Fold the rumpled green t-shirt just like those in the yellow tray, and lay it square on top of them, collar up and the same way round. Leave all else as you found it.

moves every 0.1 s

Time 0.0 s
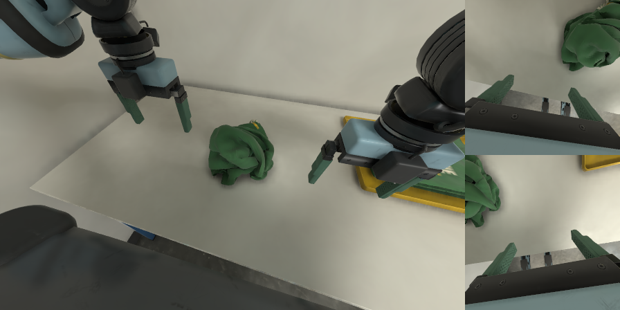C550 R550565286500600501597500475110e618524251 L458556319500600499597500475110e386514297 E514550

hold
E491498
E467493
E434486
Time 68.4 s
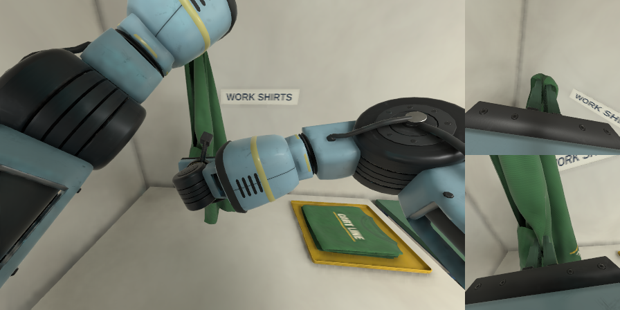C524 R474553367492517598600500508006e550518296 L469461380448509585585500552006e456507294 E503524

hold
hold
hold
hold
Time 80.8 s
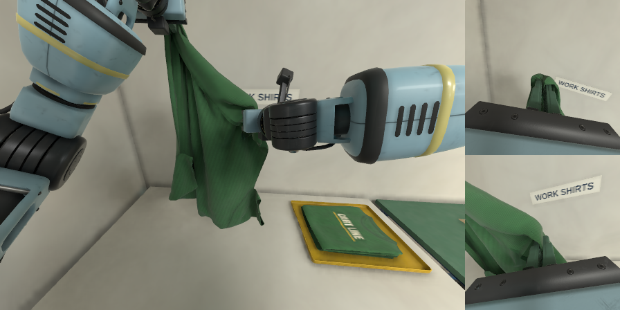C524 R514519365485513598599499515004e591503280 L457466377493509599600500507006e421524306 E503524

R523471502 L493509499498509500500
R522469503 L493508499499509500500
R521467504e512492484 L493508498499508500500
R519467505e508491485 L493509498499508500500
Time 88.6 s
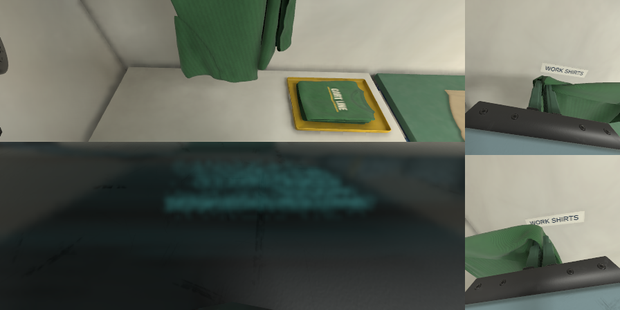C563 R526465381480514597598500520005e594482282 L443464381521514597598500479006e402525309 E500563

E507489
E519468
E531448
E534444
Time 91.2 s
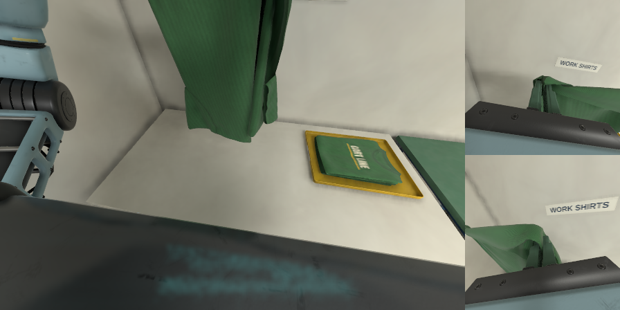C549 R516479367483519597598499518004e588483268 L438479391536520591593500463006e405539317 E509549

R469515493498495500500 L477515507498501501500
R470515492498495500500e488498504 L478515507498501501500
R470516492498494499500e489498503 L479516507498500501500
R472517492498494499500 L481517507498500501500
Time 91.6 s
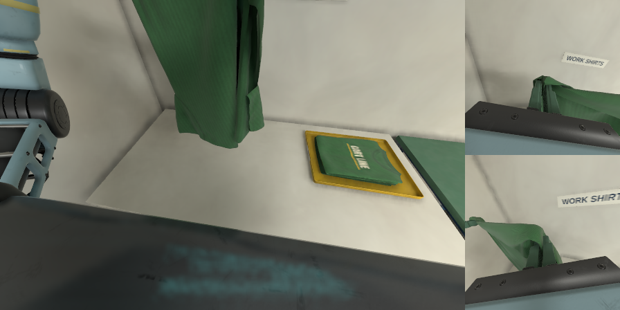C549 R503487363475523594597499526004e582483270 L429486394537523590593500462006e399543315 E509549

R474518491497494499500 L483519508497501501495
R475519490497494499500 L485519508497501501500
R477520490497494500500 L488520507497501501500
R480521489498494500500 L489521506
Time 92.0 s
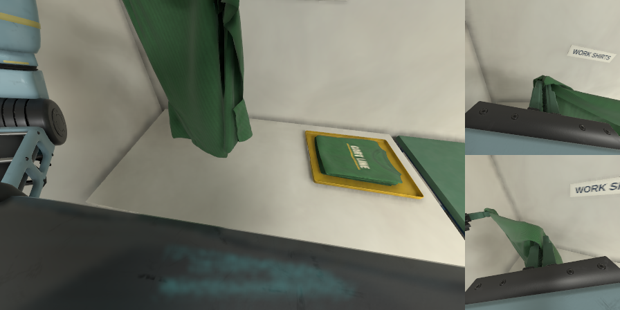C549 R492495359467527591594499534004e579484273 L422495397538527588592500461004e396546313 E509549

R481522488498493499500 L492523506498501501500
R483523488497493499500 L494523506497501501500
R487523488497493499500 L495523507497501501500
R490524487497493499500 L497524506497501501500
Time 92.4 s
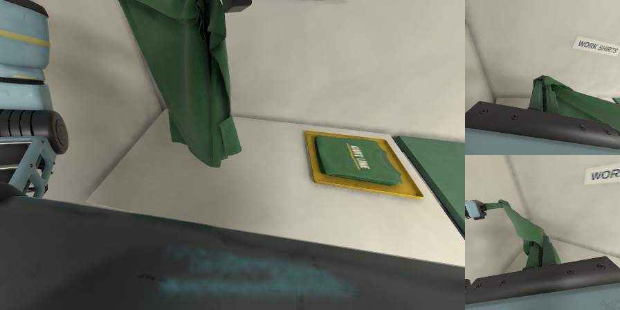C549 R485506353459531586590499544004e579486275 L420505400538532587592500460004e394552311 E509549

R493525486496494499500 L499525506497501501500
R497526485496495499500e508504501 L506526505496502502500
R503529484495496498500e510503499 L514529504495503503500
R509531483494498497500 L524531502494504503500
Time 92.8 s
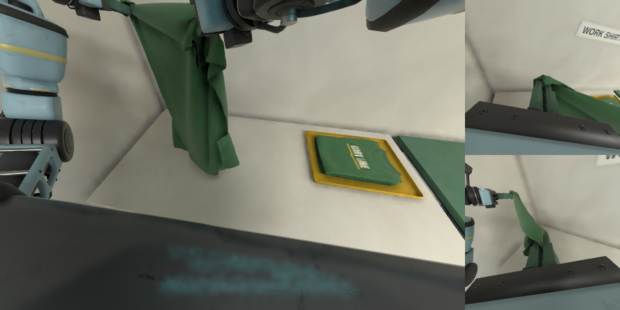C549 R485518347454538580587500550004e582488276 L424517402540538583590500457004e394557311 E509549

R513533482494498496500 L532533501493504503500
R516532484494499496500 L535533501494504503500
R518531487493500497500 L535531500495505503500
R518530489493502497500 L533529500495505503500
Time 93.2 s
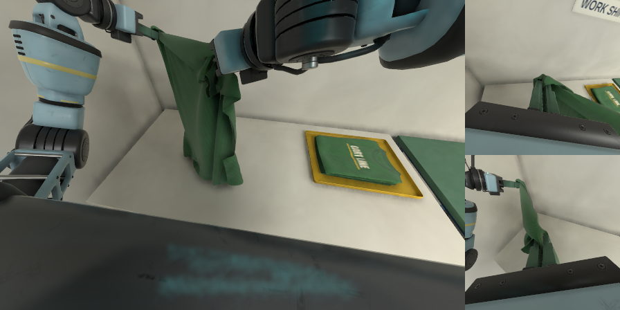C549 R492532340456548576587500550004e588491276 L439532402543548577587500451004e398563312 E509549

R519529490493504497500e510502497 L533528500496504502500
R521528490493505497500e507500496 L533528500496504502500
R523528490493505496500e509502497 L534527499496504502500
R524528491493505496500 L535527499496504503500
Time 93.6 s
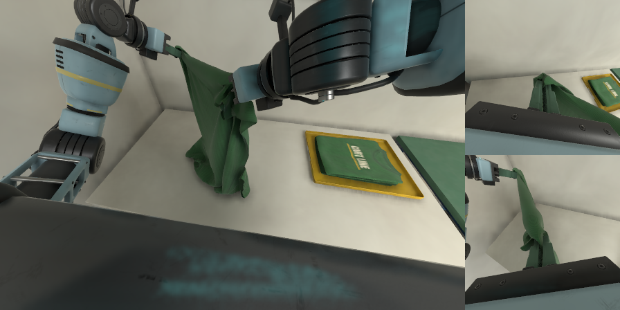C549 R502545335465558573590501543004e593492274 L454544401546554571584500446004e404568313 E509549

R525526492493505497500 L535525499497504503500
R525527492493505497500 L534527499496503502500
R525527492493505497500 L534528499496503502500
R524527492493506497500 L534527499497504502500
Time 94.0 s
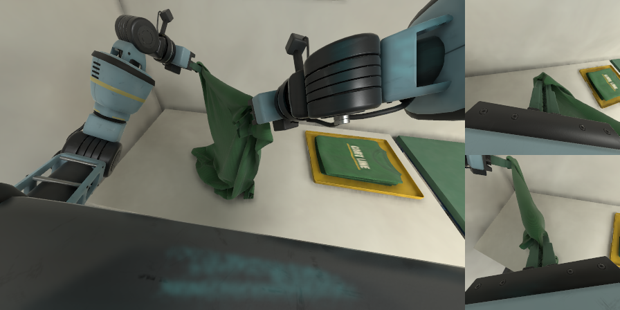C549 R513557332473567569593501536004e598495274 L469556401547559565581500442004e412572314 E509549

R524527493493506497500e508506499 L533527499497504502500
R524527494493506498500e508505498 L533527499498503502500
R524527494493507498500 L533526499499503501500
R525528494493507498500 L534528499499503500500
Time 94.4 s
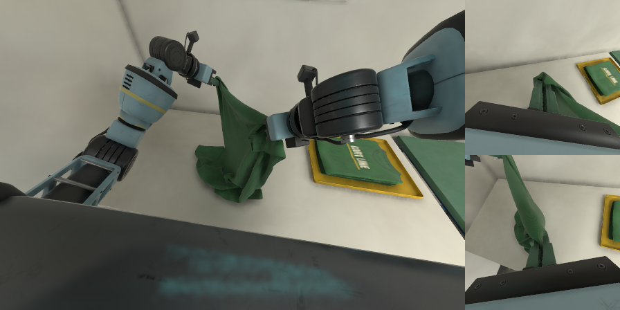C549 R524569330482575564597501526004e602498274 L484568401549562561578500438004e420576315 E509549

R525526495493507499500 L534526500500503500500
R524526495493507499500 L534526500500503501500
R524526494494507499500 L532526499499503501500
R523526494494507498500 L531525499499503500500
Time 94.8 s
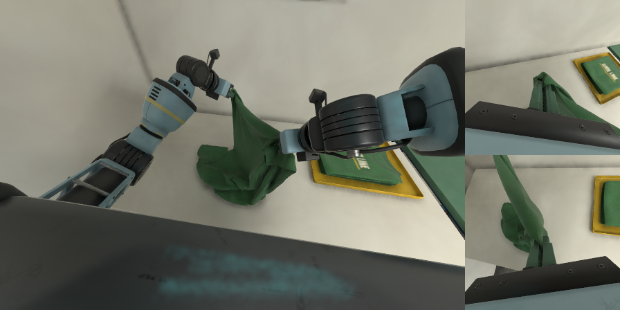C549 R535581327490581558599502516004e607504274 L498580401551563558576500435004e428580314 E509549

R522525495494507498500e506508501 L530526499500503500500
R521526495493507499500e505508501 L528527498500503500500
R521527494493507499500 L527527497500503500500
R520527495494507499500 L525525497500502501500
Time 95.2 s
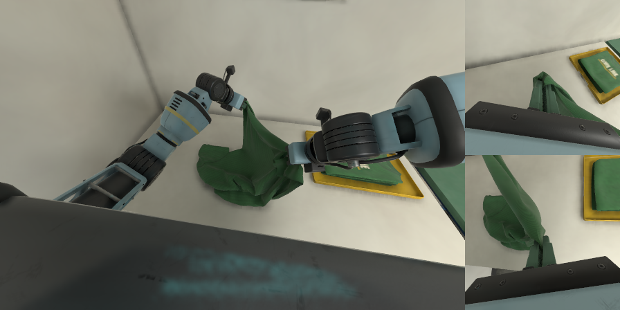C549 R544593325497587550600501505004e610508274 L511592400553564556573500431004e436583313 E509549

R519527495495506499500e511523503 L522527497499501501500
R517527495496506500500e514527502 L521528497499501501500
R516528495497505500500e512526501 L520528497
R516528495497505500500e513529499 L519527496499501501500
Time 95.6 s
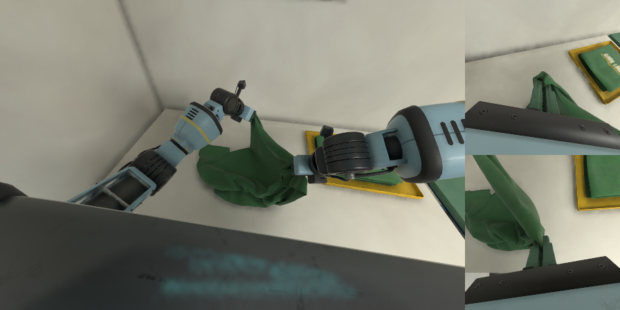C549 R552605323501590544600500497004e615519275 L520604398553565555572500431004e443586311 E509549

R515527496497505500500e512527498 L517527496
R515528496497505500500e509522499 L516528497
R514527496497504500500e510525497 L516528497499500501500
R513526496497504500500e510527496 L515527497
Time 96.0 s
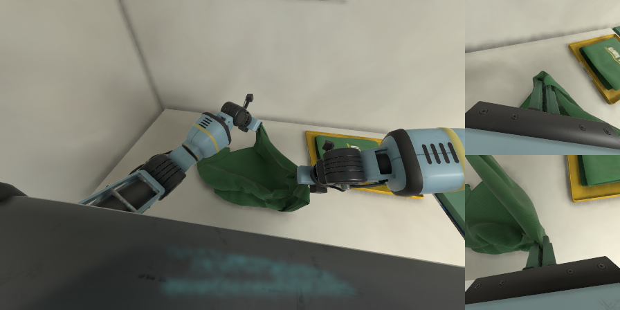C549 R558617321504592540600500490004e620531274 L528617397552567553572500430004e450588309 E509549

R512525496498504500500e507520497 L514524497
R511526496498504500500e504515498 L512525497499500501500
R511525496498504501500e504517497 L511525497
R510523496498504501500e506521495 L511523497
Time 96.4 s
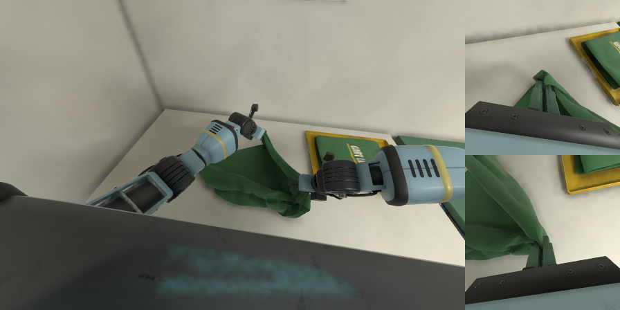C549 R563629320505593536599501484004e622539273 L533628396551568553572500430004e457588307 E509549

R510524496498504500500e505522496 L510525496499500501500
R509521497498503500500e502516497 L509520498
R508521497498503500500 L508519498
R507521497498503500500 L507520497
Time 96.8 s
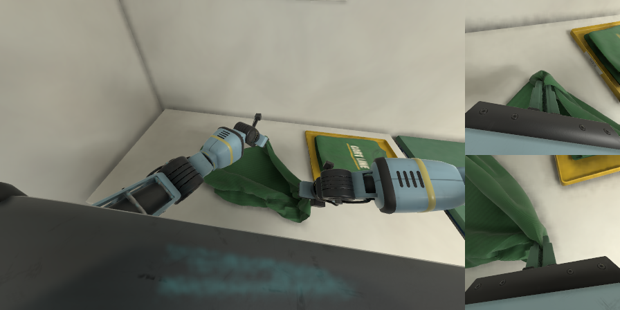C549 R567639319507594533598500479004e624547272 L537638395551568552572500430004e463586305 E509549

R507519497498503500500 L507519498499500501500
R506516497 L506517499
R506515498499502500500 L506516496
R504511499499502500500 L503512496
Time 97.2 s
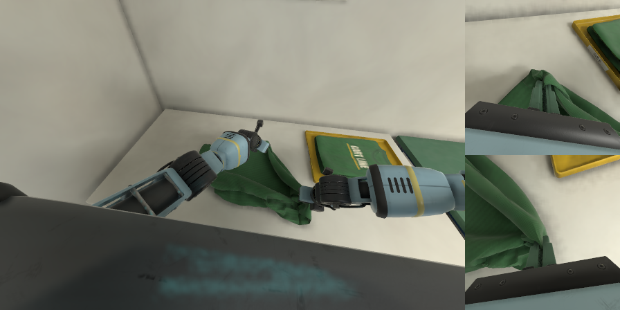C549 R569646318508595531597500476004e623551272 L540645393550569552572500431004e472580304 E509549

R501505499 L500505498
hold
R500500500
Le504495500
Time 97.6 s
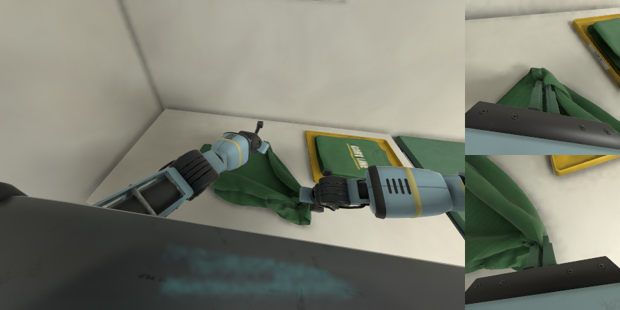C549 R570646318508595530597500476004e623552272 L539646393550569552572500431004e474579304 E509549

hold
L501499500
hold
hold
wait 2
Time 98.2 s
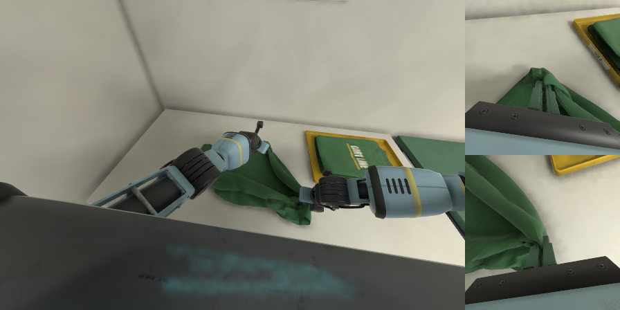C549 R570647318508595530597500476004e623552272 L540646393550569552572500431004e475577304 E509549

R500500500500500500540 L500500499500500500540e498503499
R500500500500500500540 L500500500500500500540e498503499
R500500500500500500539 L500500500500500500536e500501500
hold
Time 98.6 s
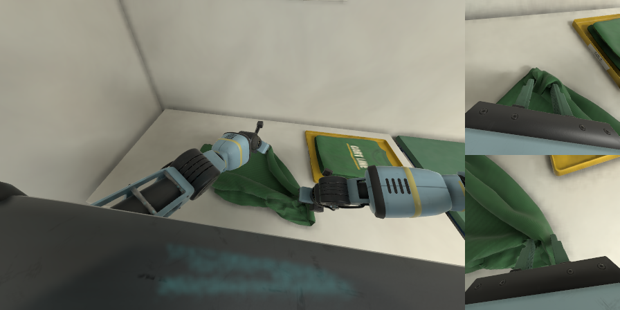C549 R570647318508595530597500476039e623552272 L540646393550569552572500431042e475578304 E509549

hold
hold
hold
hold
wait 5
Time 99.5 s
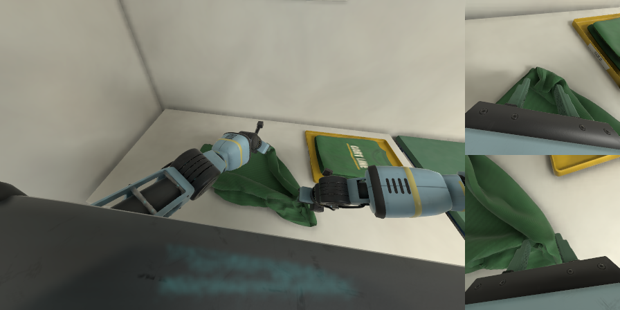C549 R570647318508595530597500476050e623552272 L540646393550569552572500431049e475578304 E509549

R500495499 L499494501500499500500
R501490499 L498488499499499501500e474526500
R501486499 L496487494499499501500e472523501
R501482499 L495483491498498501500
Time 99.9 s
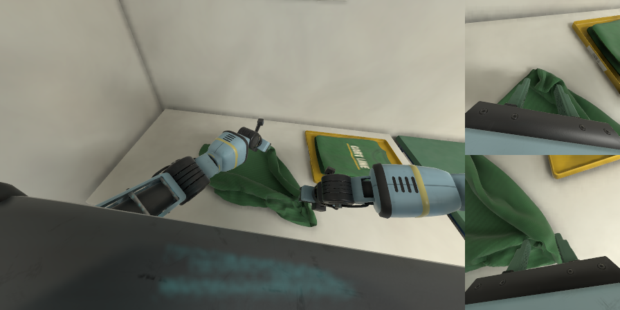C549 R570643317508595530597500476050e625550270 L539642392548570552573500432049e466586304 E509549

R501478499 L493476490498498501500
R502476499 L491473489498498501500
R502475499 L489473489498497501500
R502475499 L488473489498496501500
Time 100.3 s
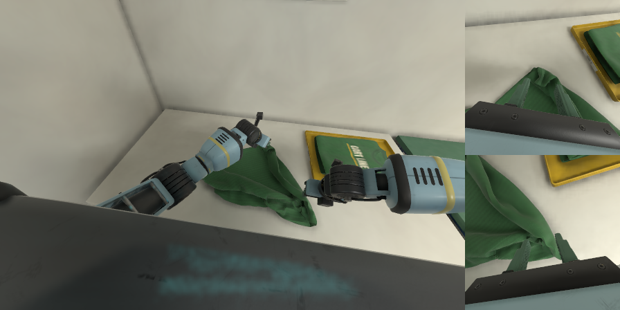C549 R571632317508595531597500476050e627544267 L535630387545573552576500435049e456592304 E509549

R503477499 L486474490498496502500
R504478500499501501500 L484476491497495502500
R505479501499503501500 L482479491496493501500
R504479501500503500500 L479480491495492501500
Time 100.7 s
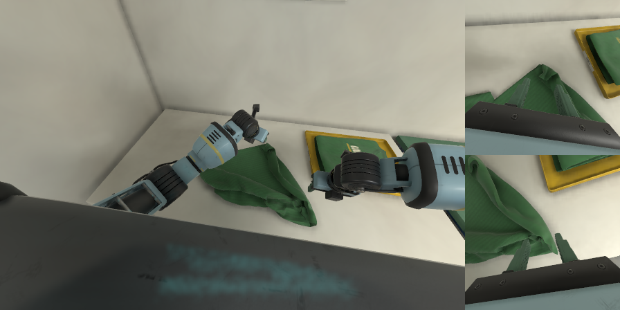C549 R573622317508595530597500474050e629539263 L528620383539576552581499442049e450594304 E509549

R504479502500503500500e501487496 L476479491495492501500
R505479503499503500500 L474478492495491501500
R505479504499503500500 L471479492495491501500
R506479505 L468478492495491501500
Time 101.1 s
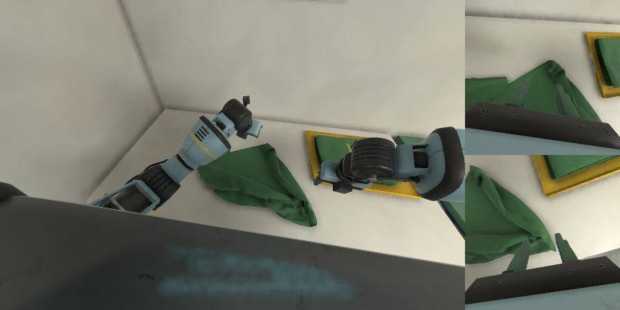C549 R575612318509595529595500470050e630534261 L516611378531580551588496453049e444595305 E509549

R507479506499503500500 L465479492494491501500
R506479508499503500500 L462480493494490502500
R506480509500503500500 L460480494494490502500
R507481509500503500500 L457481494494491501500
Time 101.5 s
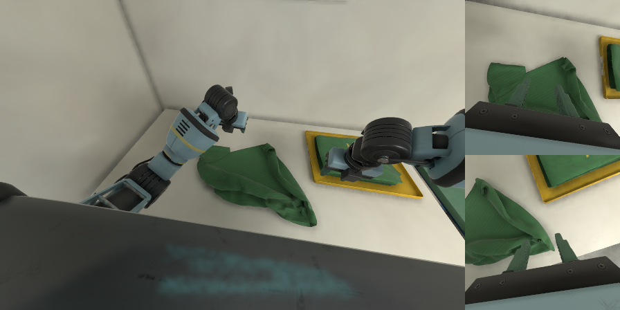C549 R577603321510596528594500466050e631531259 L499602375521585548594495467049e437594306 E509549

R508482510499503500500 L455482495494491501500
R508483511499503500500 L453484496494491501500
R507484513500503500500 L451484497495491501500
R508486513500503500500 L449486497495491502500e467488504
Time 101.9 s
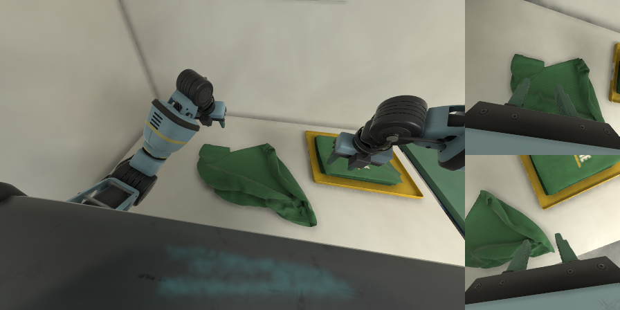C549 R581595326511596527592500462050e630528259 L478594372513589544598494481049e427593307 E509549

R508487513499503500500 L449487498494491502500e456479505
R508488514499502500500 L448488499495491501500e451475503
R508489515500502500500e496493504 L447490500495491501500e450473499
R508491514500503500500 L447493500495492501500e452472495
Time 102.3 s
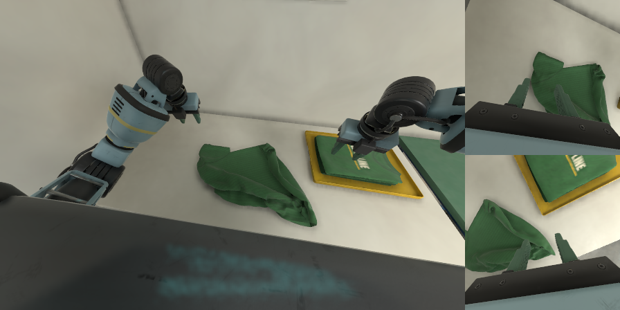C549 R585590332511596525591500458050e629526260 L455589372505592538600496495049e406583308 E509549

R508492514500503500500 L449492501495492501500e454470492
R508494514499502500500 L450494501495492501500e458469490
R508496514499502500500 L451495502496493501500e461469487
R507496514500502500500 L453495502497494500500e469475487
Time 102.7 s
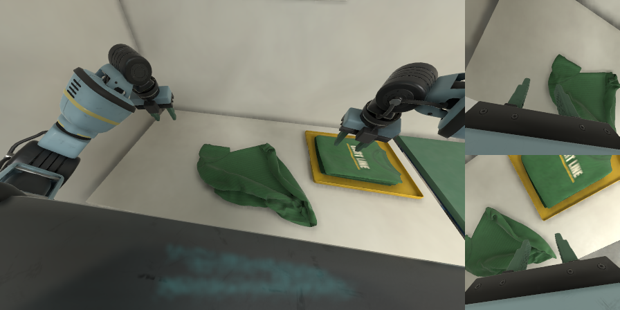C549 R588587338512596524589500455050e627524263 L433586372500595533600498507049e387569303 E509549

R506497513500502500500 L456498502496494500500e479486488
R506498512500502500500 L460499502496494501500
R506498512 L463498503497495501500
R505500510500501500500 L468500503498496501500
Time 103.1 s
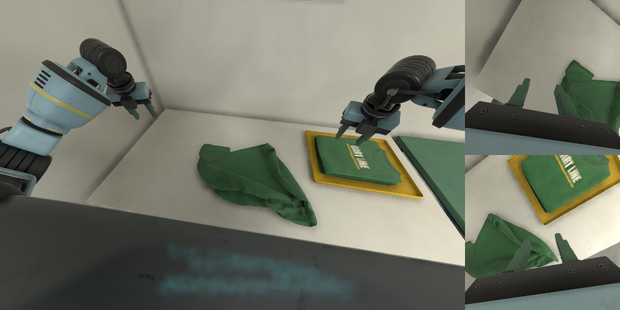C549 R591586344513596523588500452050e625524266 L415586373496596527599499516049e380564299 E509549

R504500508500501500500 L474500502499497501500
L485499501499498500500
R501500501 L496500500
L500500500
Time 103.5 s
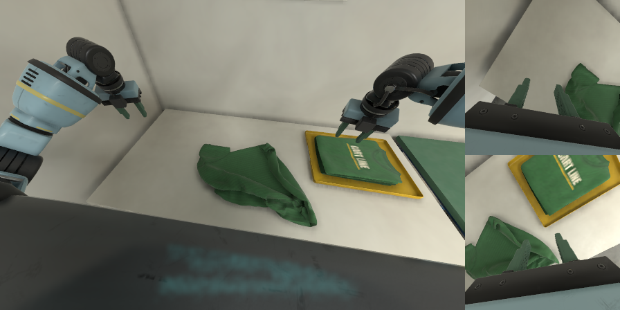C549 R592586346513596523588500452050e624524267 L407586374496597525598499519049e378563298 E509549

hold
R500502500 L500501500
R500509500499500500500e504513504 L500509501499500501500e501508503
R500519500498500500500e509529507 L500519501498500501500e501520506
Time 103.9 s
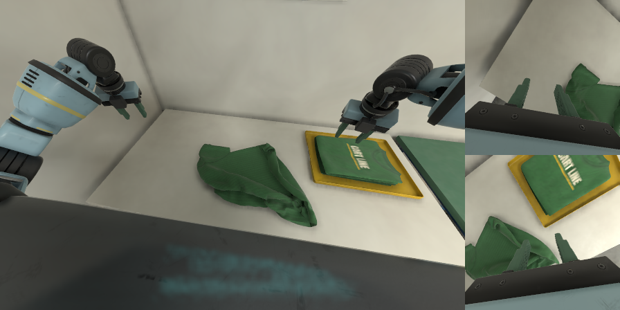C549 R592587345513597523588500452050e625526267 L407586374495597525598500519049e378564297 E509549

R500527500498500500500e512541509 L501527500498500500500e499531507
R500525501e512543508 L501525501e497533506
R500525500500500500500e511543506 L500525500e497533505
R500520499e509538505 L499520499e498529505
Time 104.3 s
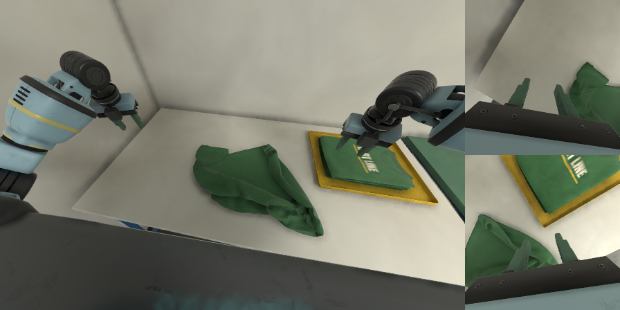C549 R590591334512597520588499452050e628536259 L406590362495597523598501519049e376569288 E509549

R499516500e507532504 L499517499e498526505
R500516501e506531504 L500516500e499525505
R500518500e505532504 L500517500e499525505
R500517500501500500500e505532503 L500517500e499525505
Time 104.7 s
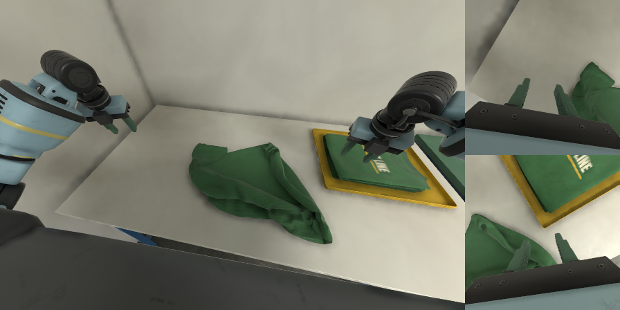C549 R589588326512597520588499452050e629539254 L404587354495597523598501519049e374570283 E509549

R499517500e504533503 L500517500501500500500e500526505
R500517500e503533504 L500517500e500526504
R500517500501500500500e502533504 L500517500e501526504
R500516500e501533504 L500515500501500500500e502525504
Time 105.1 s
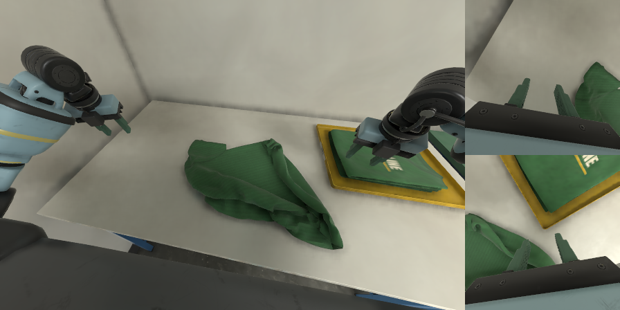C549 R588584321512597522588500452050e630543250 L403584349495597524598500519049e373570279 E509549

R500510500e500529504 L501510500e502521505
R500503500501500499500e499519504 L500504500e501511504
L500500500
R500500500500500500500
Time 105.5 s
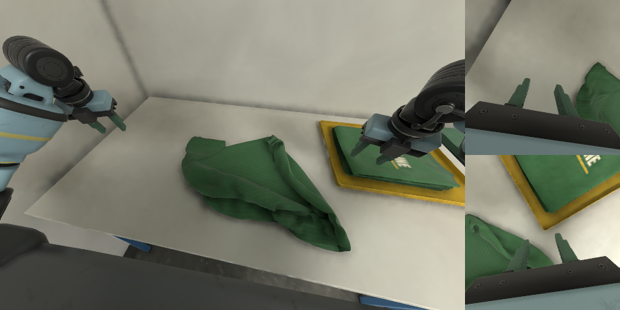C549 R588580319513596523587500452050e630545249 L403579347495597526598500519049e373570279 E509549

R500502500 L500502500
hold
R499501500500500500511 L500501500500500500494
R497502503500501501500 L503502501500503500500
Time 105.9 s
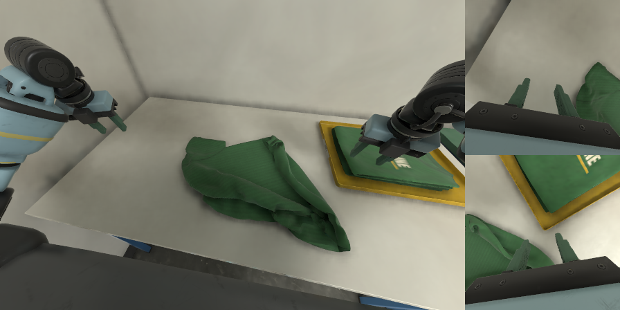C549 R588580319513596523587500452058e630545249 L403580347495597525598500519045e373570279 E509549

R495503507501503502500 L506503503499506500500e499496501
R492504510501504502500 L508505504499508501500e498492502
R491505511501504502500 L509505505499509501500e498491502
R489505512501504503500 L511506505498510501500e499491503
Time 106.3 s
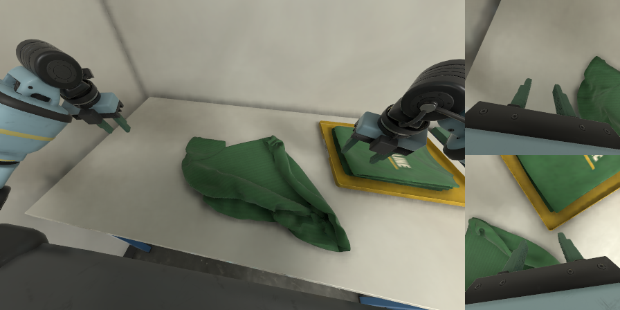C549 R584582323511597524585503447061e627546252 L407582349497597524600501508043e373567280 E509549

R488505514502505504500 L512505505498512501500e500491504
R487506515502506504500 L514507506498513501500e501492505
R487506516502506503500 L515507507498514501500e503492507
R485506518502506504500 L515507507498515502500e504493507
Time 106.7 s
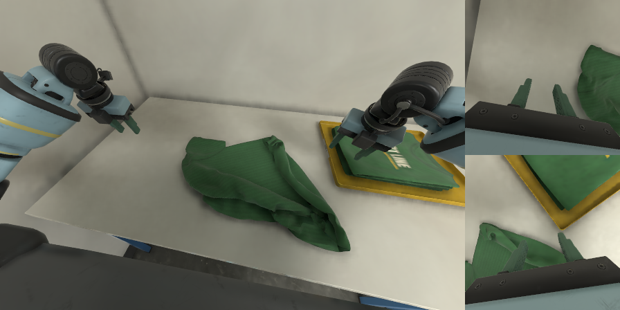C549 R579584329508596525580509440061e623548258 L413584351499598522599503488043e373563282 E509549

R484507519502507505500 L515508507498515502500e506495508
R484507519502508504500 L517508507498516501500e510501510
R484507520503508504500 L518509507498517501500e513504511
R483507521503507505500 L518509508498517502500e513503511
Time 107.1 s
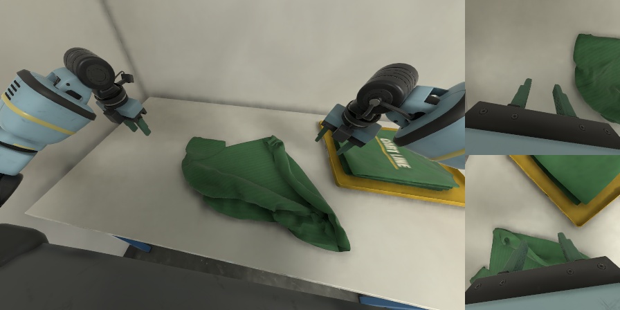C549 R572587338504596528571517432061e618550264 L420588354502598518593505464043e378563287 E509549

R483507521502507505500 L517508508497517502500
R483508520502508505500 L518509508497518502500
R482507521503508505500 L518509508498518502500
R483507521503508505500 L518509508498517502500
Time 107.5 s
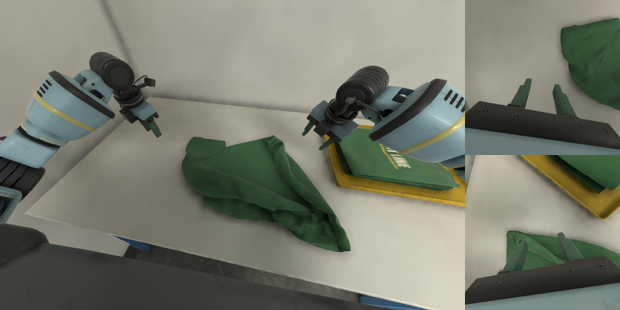C549 R564590347500595530561524425061e611553271 L428592358503599513580505440043e384564292 E509549

R483507521503508505500 L518508507497517502500
R483507521503508505500 L517508507497517502500
R483507521503507505500 L517508508498517502500
R484506520503507504500 L517509508498517501500
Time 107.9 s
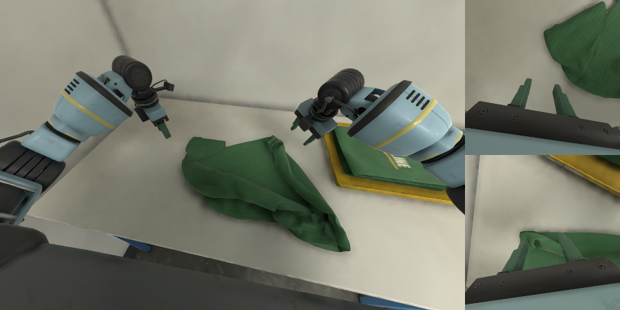C549 R556593357496594534549531419061e603555276 L436596361503600508561505421043e392564297 E509549

R484506519502507504500 L516508507498516501500
R485506518502507504500 L515507506498515502500
R486506517502507504500 L514507506498514502500
R487505516502506504500 L514507506498514501500
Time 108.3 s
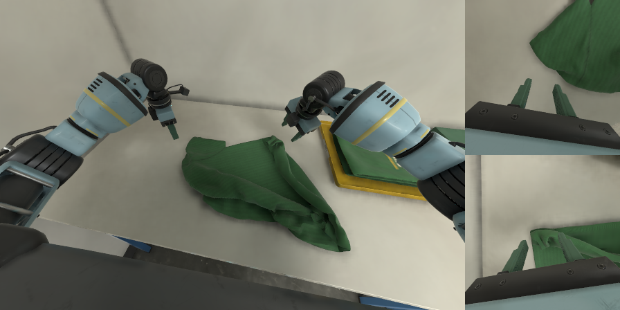C549 R549596365494593537538536415061e595556281 L442599364502600504540502408043e399563301 E509549

R488505515502505504500 L513506506498513501500
R489504514503505503500 L511506505499511501500
R490504512502505503500 L510505505499510501500
R490503511501504503500 L508504504499509501500
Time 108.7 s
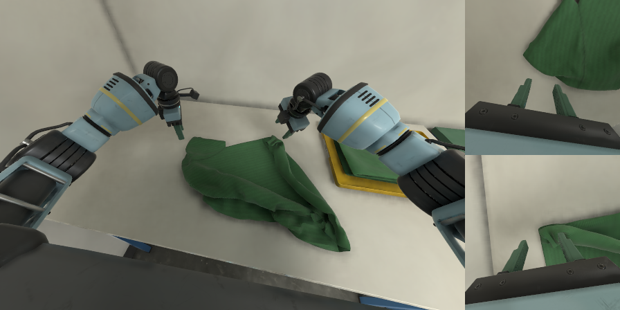C549 R544598371492591540529540413061e589557283 L448602367501600501523500403043e406563304 E509549

R493503509501503502500 L507503503499507501500
R496501505 L504502502499504501500
R499500502501501500500 L502501501
hold
